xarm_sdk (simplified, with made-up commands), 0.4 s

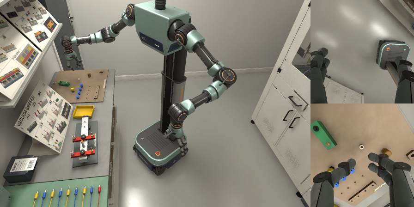R 463 -568 140, -6 -2 -100, -97 -21 7, 24, tips 0 -21 146, 12 20 146, -12 20 147. L 378 502 138, 0 0 -100, 0 -100 0, 126, tips 0 75 145, 12 -74 147, -12 -74 147. Base. Camera 915 956 1046, -49 -56 -66, -76 65 1
right.set_servo_cartesian([463.4, -568.4, 140.2, 176.2, -0.1, -77.7])
right.set_gripper_position(159)
right.move_thumb(0.0, -21.1, 145.5)
right.move_index(11.5, 19.6, 146.2)
right.move_middle(-11.5, 19.5, 146.8)
left.set_servo_cartesian([377.8, 502.1, 138.4, 180.0, 0.1, 0.0])
left.set_gripper_position(850)
left.move_thumb(0.0, 75.1, 145.4)
left.move_index(11.5, -74.1, 146.5)
left.move_middle(-11.5, -74.1, 146.5)
base.move(0.0, 0.0, 0.0)

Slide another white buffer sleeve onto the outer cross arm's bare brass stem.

right.set_servo_cartesian([461.9, -569.1, 89.0, 176.3, 0.0, -77.7])
right.set_gripper_position(158)
right.move_thumb(0.0, -20.7, 145.5)
right.move_index(11.5, 20.2, 146.2)
right.move_middle(-11.5, 19.3, 146.8)
left.set_servo_cartesian([377.9, 502.3, 138.2, 180.0, 0.1, 0.0])
base.move(0.2, 0.2, 0.0)
